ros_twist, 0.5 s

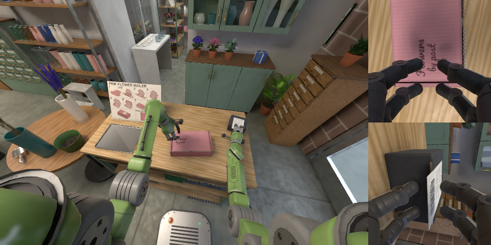R 674 -318 75, 92 -30 -24, 23 -7 97, 26, tips 18 -21 146, 18 21 147, -18 21 147, -18 -21 147. L 523 96 166, 13 -30 -94, -99 -4 -12, 17, tips 18 17 146, 18 -16 146, -18 -17 146, -18 16 147. Base. Camera 111 7 769, 65 6 -76, 9 -100 0

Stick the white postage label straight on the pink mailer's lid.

right_twist: {linear: {x: -0.005, y: -0.001, z: 0.003}, angular: {x: 0.00, y: 0.00, z: 0.00}}
right_gripper: {position: 0.026}
right_thumb: {thumb_x: 0.000, thumb_y: 0.000, thumb_z: 0.000}
right_index: {index_x: 0.000, index_y: 0.000, index_z: 0.000}
right_middle: {middle_x: 0.000, middle_y: 0.000, middle_z: 0.000}
right_ring: {ring_x: 0.000, ring_y: 0.002, ring_z: 0.000}
left_twist: {linear: {x: 0.000, y: 0.000, z: 0.000}, angular: {x: 0.00, y: 0.00, z: 0.00}}
left_gripper: {position: 0.017}
left_thumb: {thumb_x: 0.000, thumb_y: 0.000, thumb_z: 0.000}
left_index: {index_x: 0.000, index_y: 0.000, index_z: 0.000}
left_middle: {middle_x: 0.000, middle_y: 0.000, middle_z: 0.000}
left_ring: {ring_x: 0.000, ring_y: 0.000, ring_z: 0.000}
cmd_vel: {linear: {x: 0.000, y: 0.000}, angular: {z: 0.000}}
